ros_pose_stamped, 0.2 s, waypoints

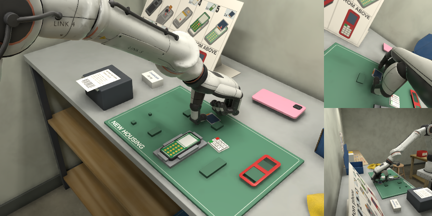R 764 -39 10, 3 -1 -100, 95 -32 3, 20, tips 24 37 155, 24 95 156, 9 62 105, -14 57 93, -30 56 84. Camera 104 -418 602, 61 53 -60, 65 -76 -1
pose: {position: {x: 0.7637, y: -0.0389, z: 0.0101}, orientation: {x: 0.814, y: 0.581, z: 0.009, w: 0.014}}
gripper: {position: 0.0201}
thumb: {thumb_x: 0.0239, thumb_y: 0.0374, thumb_z: 0.1548}
index: {index_x: 0.0242, index_y: 0.0954, index_z: 0.1563}
middle: {middle_x: 0.0091, middle_y: 0.0621, middle_z: 0.1055}
ring: {ring_x: -0.0137, ring_y: 0.0574, ring_z: 0.0933}
little: {little_x: -0.0303, little_y: 0.0557, little_z: 0.0844}

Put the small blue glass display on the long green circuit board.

pose: {position: {x: 0.7635, y: -0.0387, z: 0.0052}, orientation: {x: 0.811, y: 0.584, z: 0.011, w: 0.013}}
gripper: {position: 0.0198}
thumb: {thumb_x: 0.0237, thumb_y: 0.0377, thumb_z: 0.1540}
index: {index_x: 0.0245, index_y: 0.0950, index_z: 0.1560}
middle: {middle_x: 0.0091, middle_y: 0.0622, middle_z: 0.1048}
ring: {ring_x: -0.0138, ring_y: 0.0573, ring_z: 0.0929}
little: {little_x: -0.0296, little_y: 0.0550, little_z: 0.0831}
